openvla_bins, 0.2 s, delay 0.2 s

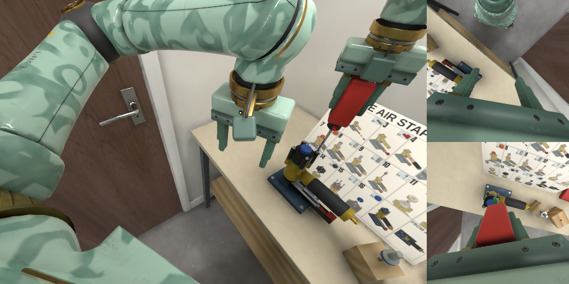R 285 -78 385, 1 68 73, 87 36 -34, 42. L 56 18 342, 0 68 73, -87 -36 33, 72. Base. Camera 572, 0 -68 -73

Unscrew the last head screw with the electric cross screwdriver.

128 120 118 129 127 128 74 139 126 134 126 132 133 168 128 128 128
